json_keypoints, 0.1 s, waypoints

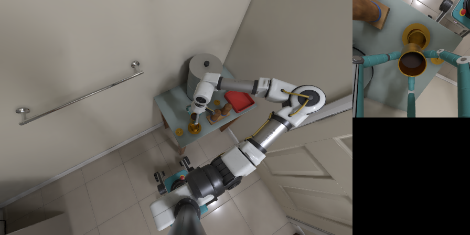R 400 -285 153, 1 0 -100, 0 100 0, 52, tips 0 -30 199, 29 18 199, -28 16 199. Base. Camera 164 -34 985, 32 -16 -93, -45 -89 0
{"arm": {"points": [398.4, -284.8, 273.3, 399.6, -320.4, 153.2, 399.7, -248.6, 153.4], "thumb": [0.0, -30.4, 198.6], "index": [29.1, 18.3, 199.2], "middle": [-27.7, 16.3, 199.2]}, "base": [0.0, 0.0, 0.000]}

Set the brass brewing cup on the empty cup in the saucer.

{"arm": {"points": [371.0, -284.1, 271.7, 371.7, -312.0, 151.5, 371.8, -254.0, 152.0], "thumb": [0.0, -11.4, 193.6], "index": [3.1, -0.6, 190.2], "middle": [-1.7, 2.3, 190.2]}, "base": [-0.1, 0.3, 0.000]}
